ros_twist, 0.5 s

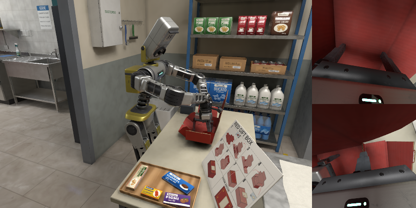R 469 -115 97, 22 0 -98, -1 -100 0, 0. L 415 17 15, 0 0 -100, -100 2 0, 105. Base. Camera 543 -1261 700, -32 87 -36, 94 35 0

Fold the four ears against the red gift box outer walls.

right_twist: {linear: {x: -0.001, y: -0.001, z: -0.002}, angular: {x: 0.00, y: 0.00, z: 0.00}}
right_gripper: {position: 0.000}
left_twist: {linear: {x: 0.000, y: -0.002, z: 0.016}, angular: {x: 0.00, y: 0.00, z: 0.00}}
left_gripper: {position: 0.105}
cmd_vel: {linear: {x: 0.000, y: 0.000}, angular: {z: 0.000}}
